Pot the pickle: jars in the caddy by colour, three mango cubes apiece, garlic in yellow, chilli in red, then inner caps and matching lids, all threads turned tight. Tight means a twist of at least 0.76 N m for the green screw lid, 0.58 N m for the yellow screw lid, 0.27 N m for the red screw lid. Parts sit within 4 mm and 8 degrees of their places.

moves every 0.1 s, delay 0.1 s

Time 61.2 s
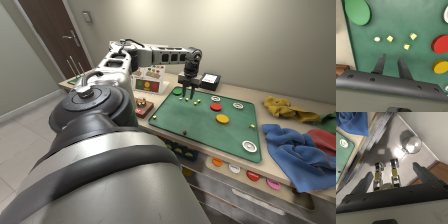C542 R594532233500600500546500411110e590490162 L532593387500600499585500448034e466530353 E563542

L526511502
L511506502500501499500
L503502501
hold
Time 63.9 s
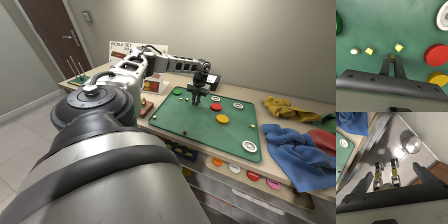C542 R594532233500600500546500411110e590490162 L542605388500600500585500447013e480533354 E563542

L484483502500499500500
L467484503
L452484504500499500500
L443484505500498500500
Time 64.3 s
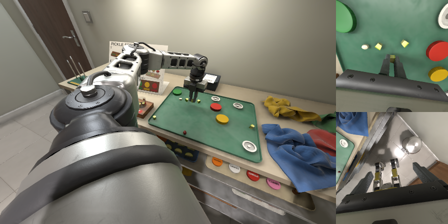C542 R594532233500600500546500411110e590490162 L535599388500600500585500447013e472531354 E563542

L438485505500498500500
L437486505500498500500
L437488505500498501500
L438488505499498501500
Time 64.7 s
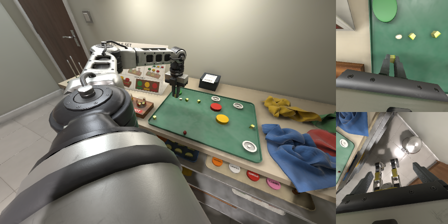C542 R594532233500600500546500411110e590490162 L509592390501600500586500450013e450530349 E563542

L437489505499498500500
L437490505500497500500e466504476
L437491505e470507476
L437491505500498501500
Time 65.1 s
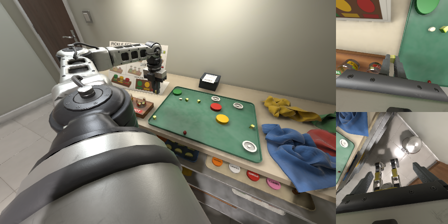C542 R594532233500600500546500411110e590490162 L482587392501600500588500453013e433531339 E563542

L436493505500497501500
L436494506
L437495506500498500500e485502483
L438497505500498500500e489503488
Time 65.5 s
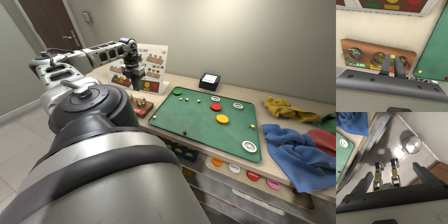C542 R594532233500600500546500411110e590490162 L455585394500600500590500456013e423532330 E563542

L443502505500498500500e492501490
L451507504e495500493
L469511502500499501500e498501498
L487512501e500504500
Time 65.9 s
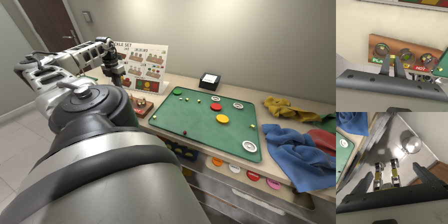C542 R594532233500600500546500411110e590490162 L431585396501600500591499458013e420533325 E563542

L497508501e500503499
hold
L500501500
hold
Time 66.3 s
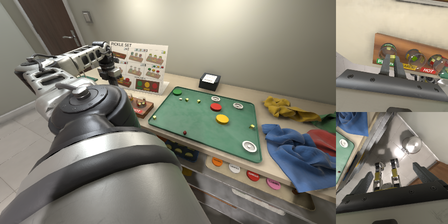C542 R594532233500600500546500411110e590490162 L427588397500600500591500458013e419534325 E563542

hold
hold
L501502500
L501504500500500500517
L500504500
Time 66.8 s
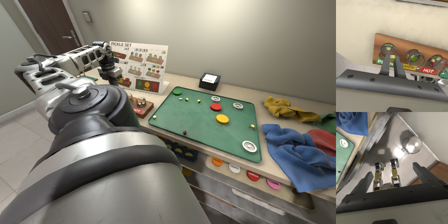C542 R594532233500600500546500411110e590490162 L427589397500600500591500458013e419534325 E563542

hold
L500500500
L501498500
L504493500500498500500
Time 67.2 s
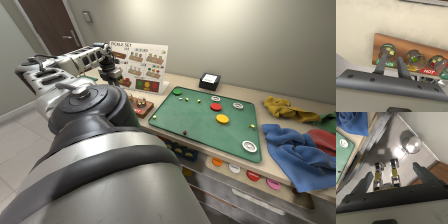C542 R594532233500600500546500411110e590490162 L427590397500600500591500458030e420534325 E563542

L511487500500496500500
L530487500500492500500
L549490501500488500504
L562495501500484500500e513501515
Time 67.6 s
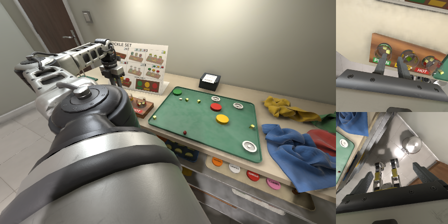C542 R594532233500600500546500411110e590490162 L433586397500600500593500464030e420533326 E563542

L566499501500482500500
L567503501500481500500
L567505500499480500500
L568506500500480499500
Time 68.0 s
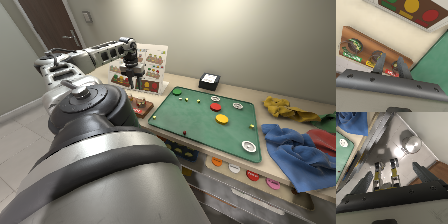C542 R594532233500600500546500411110e590490162 L461585397499600500599501489034e427532333 E563542

L567508500500480499500
L567509500500479499500
L567509501500479500500
L566510501500480500500
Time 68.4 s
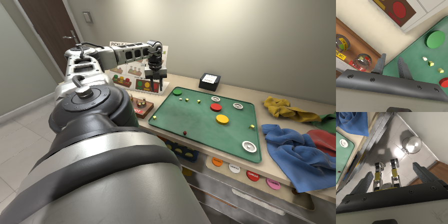C542 R594532233500600500546500411110e590490162 L490588397500600500598500519034e441531344 E563542

L566512501500481500500
L564513501500483500500
Re499500500 L559514500500485499500e551501511
L543513500501489499500
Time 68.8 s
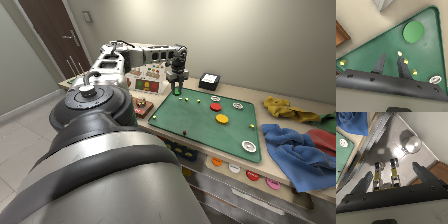C542 R594532233500600500546500411110e590490162 L518593398499600500589501545034e463531352 E563542

L527509501501493500500
L512506500500496500500
hold
hold
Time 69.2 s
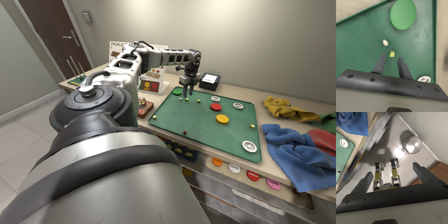C542 R594532233500600500546500411110e590490162 L531597398500600500583501556034e475531354 E563542

hold
hold
L500504500
L500509500
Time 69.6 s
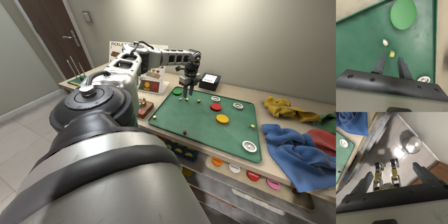C542 R594532233500600500546500411110e590490162 L531597398500600500583500556034e475531354 E563542

L500514500
L500516500
L500514500
L500510500
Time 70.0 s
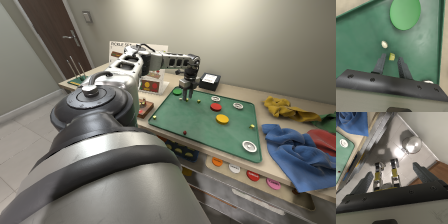C542 R594532233500600500546500411110e590490162 L531603398500600500583500556034e476533354 E563542

L500505500
L500502500
hold
L500500500500500500477
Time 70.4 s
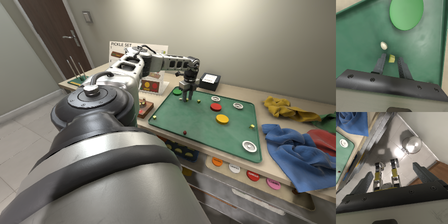C542 R594532233500600500546500411110e590490162 L531605398500600500583500556034e476534354 E563542

hold
hold
hold
hold
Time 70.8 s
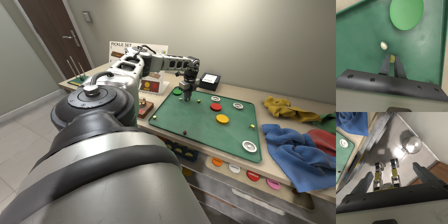C542 R594532233500600500546500411110e590490162 L531605398500600500583500556013e476534354 E563542

L500500500500500500497
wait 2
L500493500
L497485500500501500500
L485479500500505500500
L470477500500508500500
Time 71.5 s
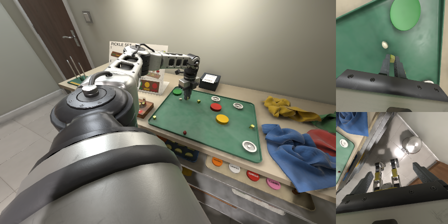C542 R594532233500600500546500411110e590490162 L530601398500600500584500554013e475533354 E563542

L454477501500511500500
L445480501500514500500
L441483502500515500500
L440486501500516500500
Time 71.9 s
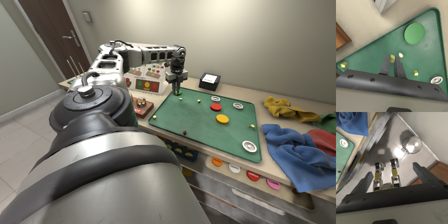C542 R594532233500600500546500411110e590490162 L510592398500600500592500539013e458530351 E563542

L439488501500517500500
L439489501500517500500
L439490502500517501500e468504480
L439491501499517501500e472505480
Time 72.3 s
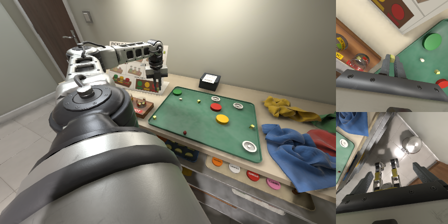C542 R594532233500600500546500411110e590490162 L484587399501600501599499515013e440530343 E563542

L439492501499517500500e474505480
L439494501500517500500e476504479
L438495501500517500500
L439496502500517500500
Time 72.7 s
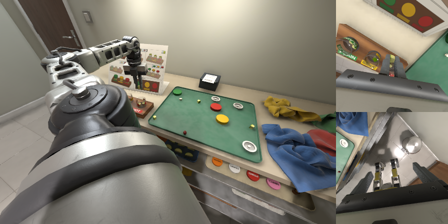C542 R594532233500600500546500411110e590490162 L458584399501600500599499490013e428533334 E563542

L438498502500516501500
L439500501500515501500e490501488
L445505501500513501500e494504492
L455509501501511500500
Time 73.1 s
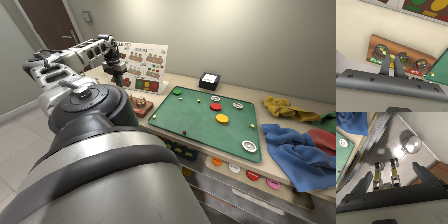C542 R594532233500600500546500411110e590490162 L431583399500600500595499468013e422532328 E563542

L472513501501508500500
L487513500
L497508501500501501500
hold
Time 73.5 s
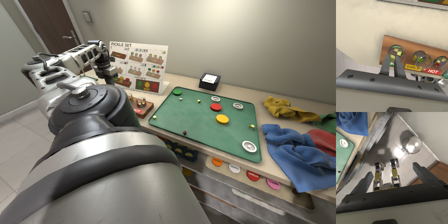C542 R594532233500600500546500411110e590490162 L421588399501600500591500459013e421534327 E563542

hold
hold
hold
L500503500
L500505500500500500517
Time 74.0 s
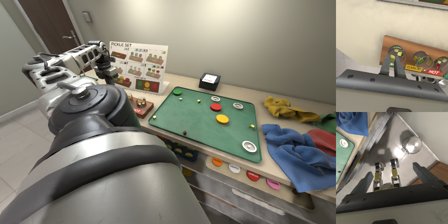C542 R594532233500600500546500411110e590490162 L421589400500600500591500459013e421534327 E563542

L500504500
hold
hold
L501499500
L505495499500501500500
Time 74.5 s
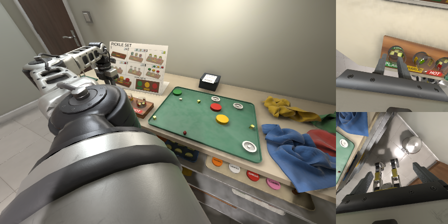C542 R594532233500600500546500411110e590490162 L421590400500600500591500459030e422534327 E563542

L512492499500502500500
L529492499500504500500
L547493498500505500504
L559495497500507500500e506502507
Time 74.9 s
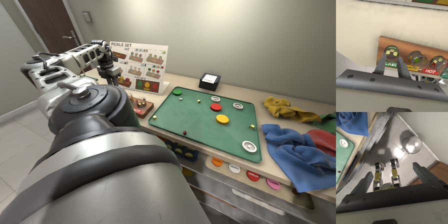C542 R594532233500600500546500411110e590490162 L427587399500600500590500456030e421533327 E563542

L563497497500508500500
L565499497500508500500
L565501497499508500500
L565501497499509499500
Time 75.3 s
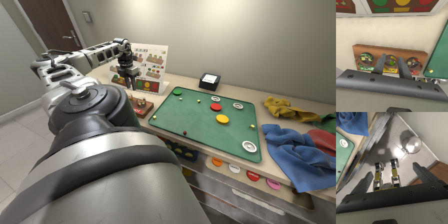C542 R594532233500600500546500411110e590490162 L453586398499600501585501447034e425533332 E563542

L565502497500509499500
L565503497500509499500
L565503497500509500500
L565503497500509500500
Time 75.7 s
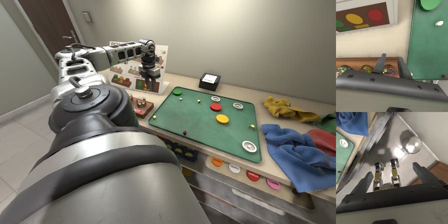C542 R594532233500600500546500411110e590490162 L481587397500600500577500436034e436531341 E563542

L565504497500509499500
L564505497500509499500
L565506497500509500500
Re500501500 L565507497500509500500e553497514
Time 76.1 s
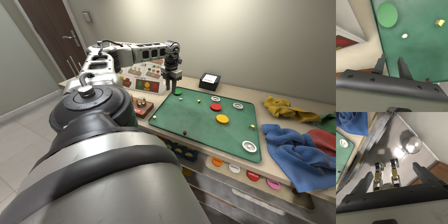C542 R594532233500600500546500411110e590490162 L509588396500600500567500426034e454530350 E563542

L564509497500508500500e555497509
L561510498501507499500e555499505
L555515497500507500500
L540515498500505500500
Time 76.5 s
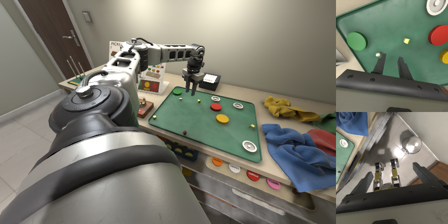C542 R594532233500600500546500411110e590490162 L536592395500600500558500419034e477529354 E563542

L523514499501503499500
L509508500501502499500
hold
L500500500500500500500
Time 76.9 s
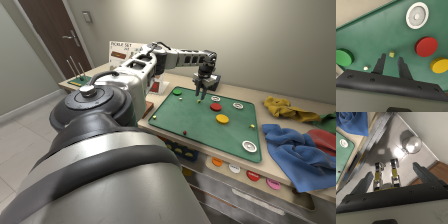C542 R594532233500600500546500411110e590490162 L548597394500600500553500415034e490532353 E563542

hold
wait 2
L498504499
L497509498
L497514498
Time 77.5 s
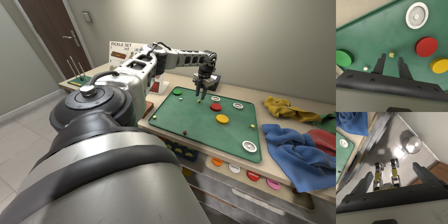C542 R594532233500600500546500411110e590490162 L548598394500600500553500415034e489532353 E563542

L498515499
L499514499
L499511500
L500506500
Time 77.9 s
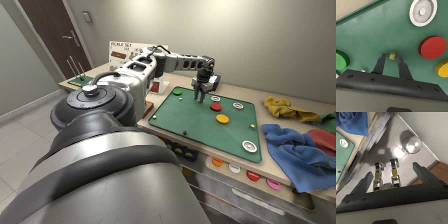C542 R594532233500600500546500411110e590490162 L547604393500600500553500415034e489534353 E563542

hold
hold
L500500500500500500477
hold
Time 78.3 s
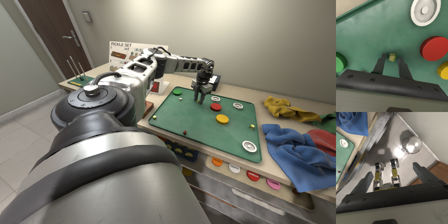C542 R594532233500600500546500411110e590490162 L547606393500600500553500415034e489535353 E563542

hold
hold
L500500500500500500497
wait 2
L500493500
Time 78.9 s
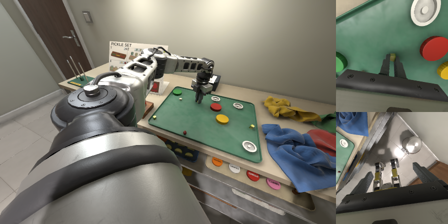C542 R594532233500600500546500411110e590490162 L547606393500600500553500415012e489535353 E563542

L497486499500499500500
L486483497500497500500
L472483495500494500500
L458483493500492500500
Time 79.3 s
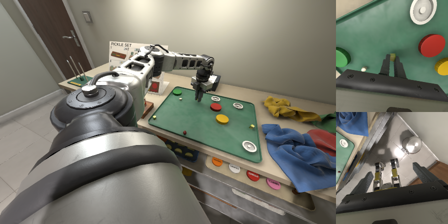C542 R594532233500600500546500411110e590490162 L545601393500600500555500416012e485533354 E563542

L448483490500490500500
L443485488499488500500
L442487488499487500500
L442488489499487500500
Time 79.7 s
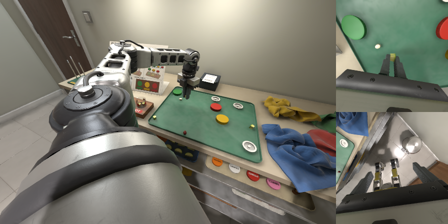C542 R594532233500600500546500411110e590490162 L524594389500600501566500425012e462530352 E563542

L441488489500487500500
L441489488499487501500
L441491488499487501500e456506470
L441492488499487501500
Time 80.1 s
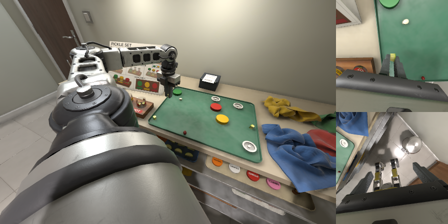C542 R594532233500600500546500411110e590490162 L499589384501600501579500439012e439531343 E563542

L442494488500488500500
L448496489500490500500
L457499491499492500500e476503473
L473505495499495501500e487503484
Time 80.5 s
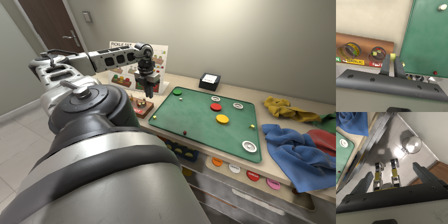C542 R594532233500600500546500411110e590490162 L475586378501600501589500454012e423533329 E563542

L487509498e495503493
hold
hold
L500501500
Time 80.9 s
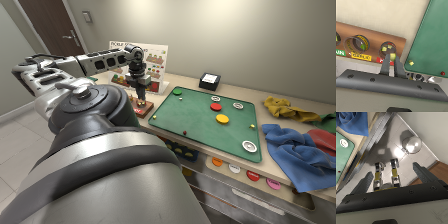C542 R594532233500600500546500411110e590490162 L468588377500600500591500458012e419534324 E563542

hold
hold
hold
L500502500
L500504500500499500518
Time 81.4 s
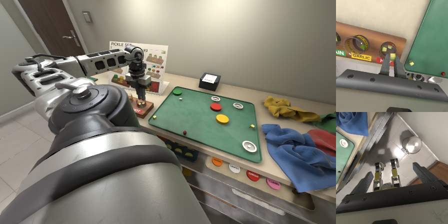C542 R594532233500600500546500411110e590490162 L468589377500600500591500458012e419534324 E563542

L500504500
L500502500500500500500
hold
L500499500
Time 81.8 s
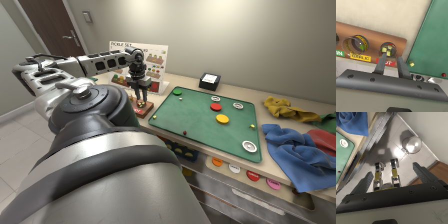C542 R594532233500600500546500411110e590490162 L468590377500600500591500459030e419534324 E563542

L501495499500497500500
L503491496500493500500
L510493488500486500500
L517498481500479500495
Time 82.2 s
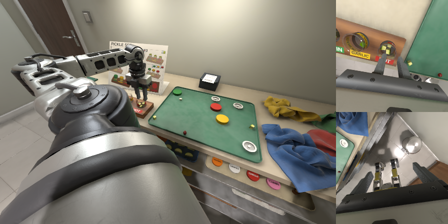C542 R594532233500600500546500411110e590490162 L469588376500600500594500465030e419534324 E563542

L520503478500473500500e499502499
L521507478500471500500e502504502
L520510479500470500500
L519512479500471500500
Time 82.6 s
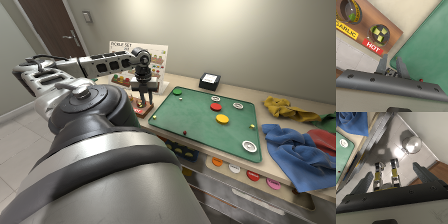C542 R594532233500600500546500411110e590490162 L477589366500600500600500504025e419534324 E563542

L518514479500472500500
L517515482500474499500
L512514487500481499500e504503504
L506511492500488500500
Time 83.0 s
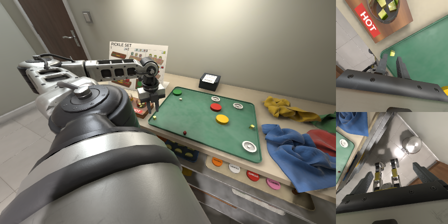C542 R594532233500600500546500411110e590490162 L485596358500600500591500542025e420533326 E563542

L503506497
hold
hold
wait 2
L500504500
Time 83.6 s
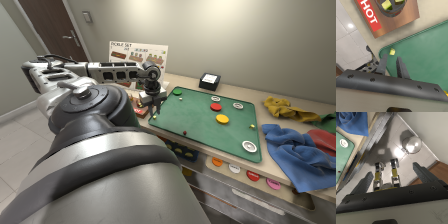C542 R594532233500600500546500411110e590490162 L486598357500600500588500548025e421534327 E563542

L500509500
L499513500
L500515501
L500514500
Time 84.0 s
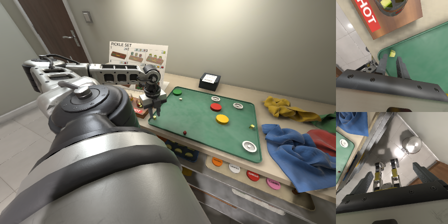C542 R594532233500600500546500411110e590490162 L486602357500600500588500548025e421534327 E563542

L500510500
L499506500
hold
L500500500
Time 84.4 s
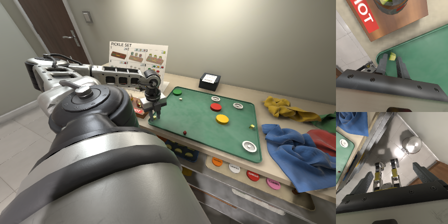C542 R594532233500600500546500411110e590490162 L485606357500600500588500548025e422533328 E563542

L500499500500500500485
hold
hold
hold
